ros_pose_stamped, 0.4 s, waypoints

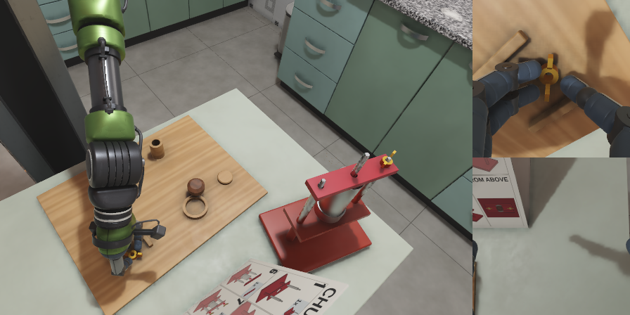R 525 -387 228, 57 -5 -82, -9 -100 1, 126, tips 0 -75 146, 12 74 147, -12 74 147. L 469 -88 34, 0 0 -100, 60 -80 0, 16, tips 0 17 146, 12 -17 147, -12 -17 147. Base. Camera 738 -138 677, -34 49 -80, 76 65 8
right_pose: {position: {x: 0.5252, y: -0.3866, z: 0.2285}, orientation: {x: 0.953, y: -0.041, z: 0.299, w: 0.016}}
right_gripper: {position: 0.1261}
right_thumb: {thumb_x: 0.0000, thumb_y: -0.0749, thumb_z: 0.1456}
right_index: {index_x: 0.0115, index_y: 0.0737, index_z: 0.1467}
right_middle: {middle_x: -0.0115, middle_y: 0.0736, middle_z: 0.1467}
left_pose: {position: {x: 0.4695, y: -0.0880, z: 0.0344}, orientation: {x: -0.949, y: -0.314, z: 0.002, w: 0.001}}
left_gripper: {position: 0.0164}
left_thumb: {thumb_x: 0.0000, thumb_y: 0.0166, thumb_z: 0.1458}
left_index: {index_x: 0.0115, index_y: -0.0168, index_z: 0.1467}
left_middle: {middle_x: -0.0115, middle_y: -0.0169, middle_z: 0.1467}
base: {forward: 0.0000, left: 0.0000, turn_left: 0.000}

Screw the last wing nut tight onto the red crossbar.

right_pose: {position: {x: 0.5253, y: -0.3867, z: 0.2283}, orientation: {x: 0.953, y: -0.041, z: 0.299, w: 0.016}}
left_pose: {position: {x: 0.4692, y: -0.0877, z: 0.0223}, orientation: {x: -0.949, y: -0.314, z: 0.001, w: 0.000}}
left_gripper: {position: 0.0000}
left_thumb: {thumb_x: 0.0000, thumb_y: 0.0143, thumb_z: 0.1457}
left_index: {index_x: 0.0115, index_y: -0.0143, index_z: 0.1469}
left_middle: {middle_x: -0.0115, middle_y: -0.0093, middle_z: 0.1467}
base: {forward: -0.0001, left: 0.0000, turn_left: 0.000}
